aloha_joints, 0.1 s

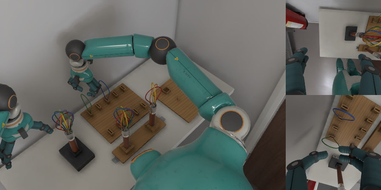R joints 107 38 -90 62 -73 83 18, 586 -103 182, 0 1 -100, -90 -43 0, 24, tips 0 -21 129, 12 20 131, -12 20 131. L joints 113 71 -71 102 -67 102 -31, 430 209 352, 2 1 -100, 0 -100 -1, 126, tips 0 75 145, 12 -74 147, -12 -74 147. Torso joints 473. Base. Camera -105 275 1155, 42 -43 -80, -72 -70 0
[1.971, 1.243, -1.243, 1.788, -1.167, 1.779, -0.537, 1.00, 0.000, 0.075, 0.145, 0.012, -0.074, 0.147, -0.012, -0.074, 0.147, 1.863, 0.661, -1.566, 1.074, -1.281, 1.448, 0.321, 0.19, 0.000, -0.021, 0.129, 0.012, 0.020, 0.131, -0.012, 0.020, 0.131, 0.473, 0.000, 0.000, 0.000]

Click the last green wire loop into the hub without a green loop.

[1.970, 1.243, -1.243, 1.787, -1.167, 1.779, -0.538, 1.00, 0.000, 0.075, 0.145, 0.012, -0.074, 0.147, -0.012, -0.074, 0.147, 1.859, 0.645, -1.568, 1.051, -1.287, 1.445, 0.310, 0.19, 0.000, -0.021, 0.130, 0.012, 0.020, 0.131, -0.012, 0.020, 0.131, 0.473, 0.000, 0.000, 0.000]
